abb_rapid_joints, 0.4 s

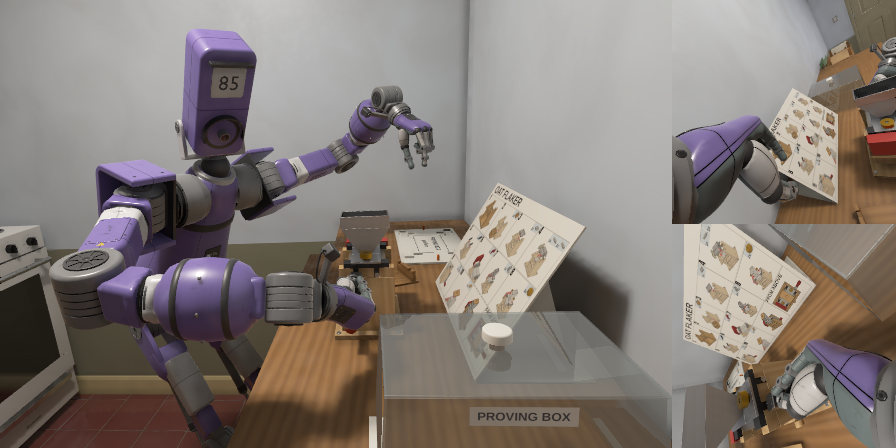R joints 106 48 -81 84 143 -58 51, 531 -55 134, -48 88 0, 62 34 -71, 0, tips 14 41 121, 24 47 125, 4 49 125, -10 42 60. L joints 148 80 -80 103 102 -76 2, 488 338 317, 18 -8 -98, -89 41 -20, 20, tips 15 -22 124, 16 -71 126, 6 -43 74, -10 -40 66. Torso joints 373. Base. Camera 911 -658 437, -55 79 -25, 83 56 -6
T_ROB_R: MoveAbsJ [105.8,48.3,-81.4,83.7,143.0,-57.8,50.9], vmax, fine, tool0;
T_ROB_R: g_MoveTo 0.0;
T_ROB_R: Set_thumb [13.6,40.9,121.4];
T_ROB_R: Set_index [24.2,47.5,124.7];
T_ROB_R: Set_middle [4.2,49.1,124.6];
T_ROB_R: Set_ring [-10.1,41.5,60.4];
T_ROB_L: MoveAbsJ [148.0,80.1,-79.9,102.8,102.4,-76.3,2.4], vmax, fine, tool0;
T_ROB_L: g_MoveTo 20.4;
T_ROB_L: Set_thumb [15.0,-21.8,124.3];
T_ROB_L: Set_index [15.5,-71.2,125.8];
T_ROB_L: Set_middle [6.2,-43.3,74.0];
T_ROB_L: Set_ring [-10.4,-40.3,65.7];
Set_torso [372.8];
Set_base [0.0,0.0,0.0];

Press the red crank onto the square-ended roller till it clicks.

T_ROB_R: MoveAbsJ [105.6,48.0,-80.9,82.3,143.3,-59.4,50.0], vmax, fine, tool0;
T_ROB_R: Set_thumb [13.9,44.6,120.4];
T_ROB_R: Set_index [25.3,50.6,125.6];
T_ROB_R: Set_middle [4.2,48.9,124.7];
T_ROB_R: Set_ring [-10.1,41.5,59.8];
T_ROB_L: g_MoveTo 19.8;
T_ROB_L: Set_thumb [14.4,-21.8,124.3];
T_ROB_L: Set_index [15.5,-70.8,125.7];
T_ROB_L: Set_middle [6.1,-43.5,74.2];
T_ROB_L: Set_ring [-10.4,-40.3,65.8];
